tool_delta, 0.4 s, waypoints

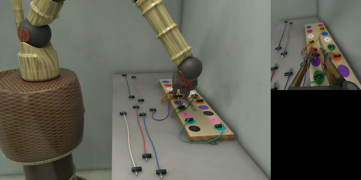R 200 403 963, 6 64 76, 100 1 -9, 28. Base. Camera 475, 0 37 93, 100 0 0

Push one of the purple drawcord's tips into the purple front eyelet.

R491500503499500499498 B500500500
